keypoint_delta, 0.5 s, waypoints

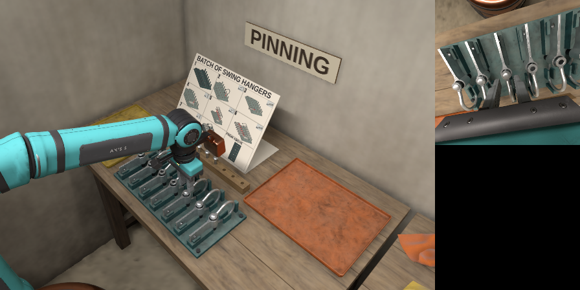R -93 796 721, -1 100 2, -68 -2 74, 28. Base. Camera 900, 0 66 75, 100 0 0

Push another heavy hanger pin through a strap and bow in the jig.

R553484603470499483533501509 B500500500
